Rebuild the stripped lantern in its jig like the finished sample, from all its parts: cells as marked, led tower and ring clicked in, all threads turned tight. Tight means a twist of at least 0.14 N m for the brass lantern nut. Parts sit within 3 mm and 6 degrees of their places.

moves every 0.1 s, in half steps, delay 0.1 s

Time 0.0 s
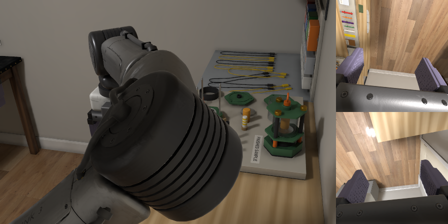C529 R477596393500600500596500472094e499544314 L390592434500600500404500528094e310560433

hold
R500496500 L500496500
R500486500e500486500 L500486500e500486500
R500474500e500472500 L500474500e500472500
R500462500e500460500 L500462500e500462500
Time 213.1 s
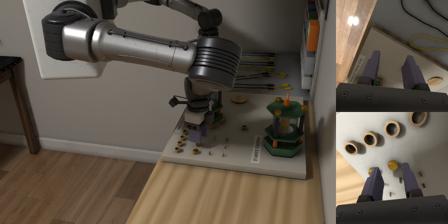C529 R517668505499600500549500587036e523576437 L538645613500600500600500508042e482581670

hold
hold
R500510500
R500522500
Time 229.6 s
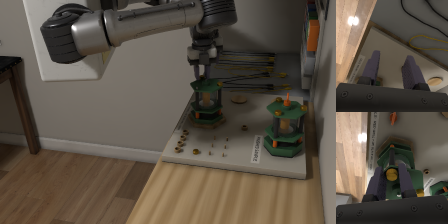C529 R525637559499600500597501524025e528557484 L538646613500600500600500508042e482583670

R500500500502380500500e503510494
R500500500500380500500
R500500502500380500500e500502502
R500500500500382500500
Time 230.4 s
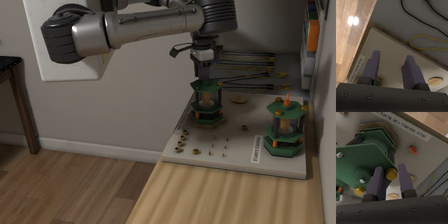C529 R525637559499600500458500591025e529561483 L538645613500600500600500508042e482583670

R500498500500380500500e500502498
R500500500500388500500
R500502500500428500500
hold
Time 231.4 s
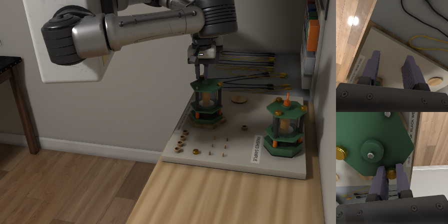C529 R525637559500600500401500516017e529562482 L538645613500600500600500508042e482583670

R500502500500598500500e500498500
R500502500500620500500
R500502500500620500500e500494504
R500502500500620500500
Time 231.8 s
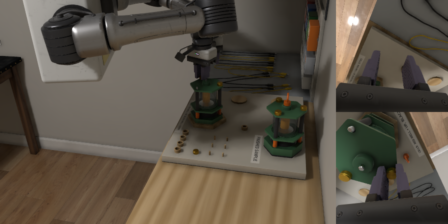C529 R525637559500600500433500574017e529562482 L538645613500600500600500508042e482583670

R498502500500620500500e498488504
R498502500500620500500
R498502502500620500500
R498502502500620500500e499492506
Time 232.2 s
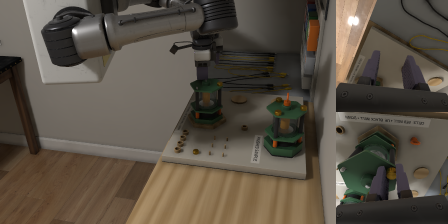C529 R525637558500600500514500599017e528560483 L538646613500600500600500508042e482584670

R498502502500618500500
R500502502500620500500e497486508
R500502502500620502500
R498502502500620500500e497488506
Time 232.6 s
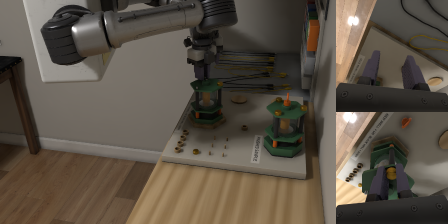C529 R525637558500600500585500552017e528558484 L538646613500600500600500508042e482583670

R500502502500620500500
R500502502500620500500e497488508
R500502502500620500500
R500502500500620500500e495482510
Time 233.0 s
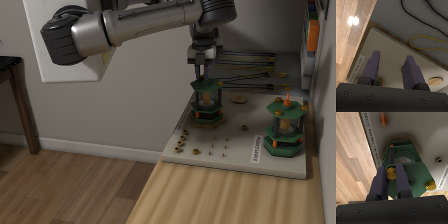C529 R525637559500600500595500468017e528555485 L538646613500600500600500508042e482583670

R500502500500620500500
R500502500500620500500
R502502500500620500500e495482512
R502502500500620500500
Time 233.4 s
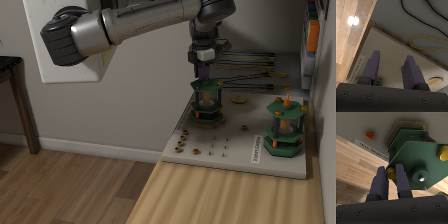C529 R525637559500600500536500407017e527552487 L538645613500600500600500508042e482583670

R502502500500620500500
R502502500500620500500e493478513
R502502500500620500500
R502502500498620500500
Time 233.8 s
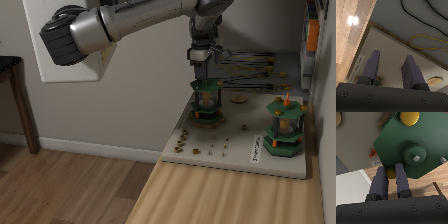C529 R525637559499600500451500413017e525548489 L538645613500600500600500508042e482583670

R502502500498612500510e490478517
R502502500500572500508
hold
hold
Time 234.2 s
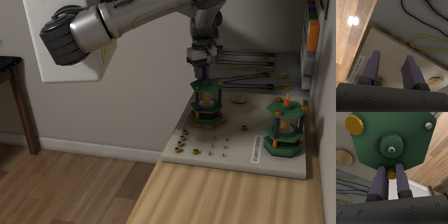C529 R525637559499600500408499460017e524544492 L538645613500600500600500508042e482583670

hold
hold
R500498500500492500500
R500498500500452500500
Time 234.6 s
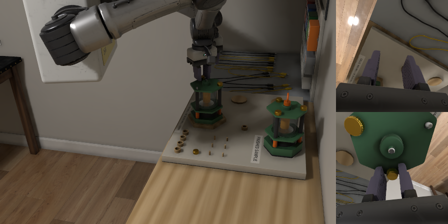C529 R525638559499600500409499459025e524544492 L538645613500600500600500508042e482583670

R500500500500408500500
R500500500500384498500e507520489
R500500500500380498500
R500500500500380500500
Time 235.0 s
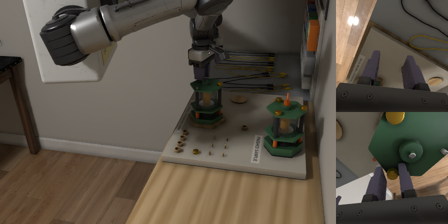C529 R525637559500600500453500412025e525547490 L538646613500600500600500508042e482583670

R500500500500380500500e507520489
R500500500500380500500
R500500500500380500500e505518492
R500502500500382500500
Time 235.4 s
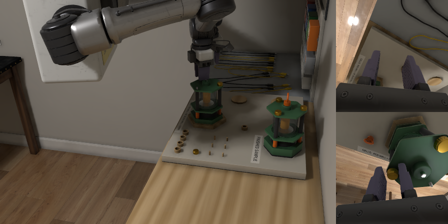C529 R525637559500600500538500408025e527551487 L538645613500600500600500508042e482583670

R500500500500380500500e503512494
R500498500500380500500
R500500500500380500500
R500500500500380500500e503512494
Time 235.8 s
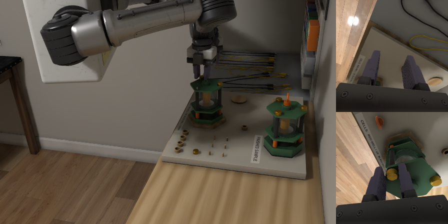C529 R525637559500600500595500470025e527555485 L538645613500600500600500508042e482583670

R500500500500380500500
R500500500500380500500e502512496
R500500500500380500500
R500500500500380500500e500504496
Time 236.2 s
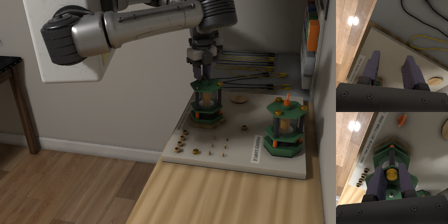C529 R525637559500600500584500554025e528558484 L538645613500600500600500508042e482583670

R500500500500380500500
R500500500500380500500
R500500500500380500500e502510496
R500500500500380500500
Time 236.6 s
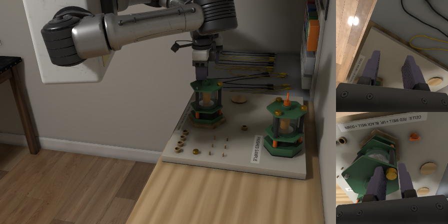C529 R525637559500600500512500599025e528560483 L538645613500600500600500508042e482584670

R500500500502380500500e500500498
R500502500500380500500
R500498500500380500487
R500498500500380500500e500504496
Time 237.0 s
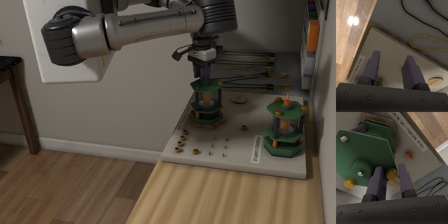C529 R525637559500600500431500572025e529561483 L538646613500600500600500508042e482583670

R500500500500390500500
R498500500500430500500
R500500500500472500500
hold
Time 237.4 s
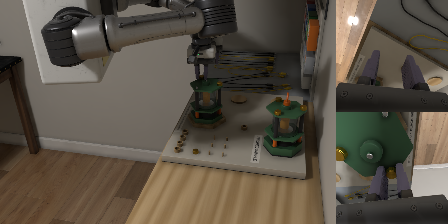C529 R525637559500600500401500517018e529562482 L538645613500600500600500508042e482584670

hold
R500500500500502500494
hold
hold
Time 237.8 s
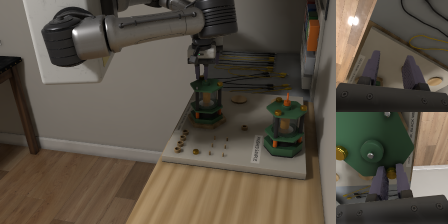C529 R525637559500600500401500516018e529563482 L538645613500600500600500508042e482584670

R500500500500548500500
R500500500500598500500e500494500
R500500500500618500500
R500500500500618500500e500492504
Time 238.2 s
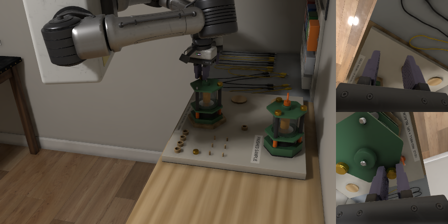C529 R525637559500600500418500558018e529562482 L538645613500600500600500508042e482583670

R500500500500620500500
R500502500500620500500e498488504
R498502502500620500500
R498500502500620500500
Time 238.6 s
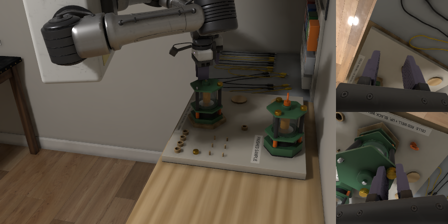C529 R525637559500600500492500600017e528561483 L538646613500600500600500508042e482583670

R498500502500620500500e500492504
R498502502500620500500
R500502502500620500500e497486506
R500502502500620500500
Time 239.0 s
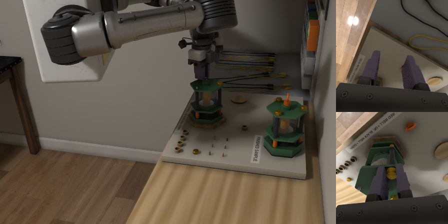C529 R525637558500600500572500570017e528559484 L538645613500600500600500508042e482583670

R498502502500620500500e497486506
R500502502500620500500
R500502502502620500500e498486504
R500502500500622500500
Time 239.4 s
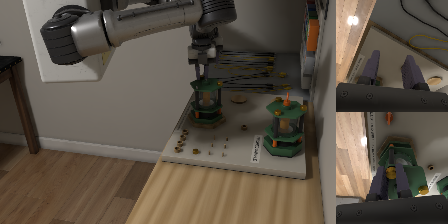C529 R525637559500600500599500489017e528556485 L538645613500600500600500508042e482583670

R500502500500620500500
R500502502500620500500e497488506
R500502502500620500500
R502502500500620500500e495482510
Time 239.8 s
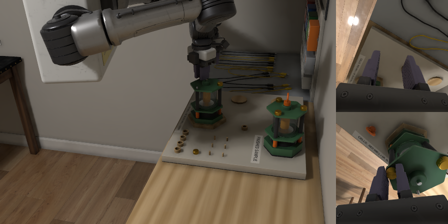C529 R525637559500600500555500417017e527554486 L538645613500600500600500508042e482583670

R502502500500620500500
R502502500500620500500e493478511
R502502500500620500500
R502502500500620500500
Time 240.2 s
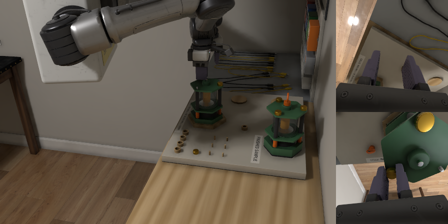C529 R525637559499600500471500404017e526550488 L538646613500600500600500508042e482583670

R502502500498622500500e490474517
R502502500498612500510
R502500500498572498508
R500500500500528498500
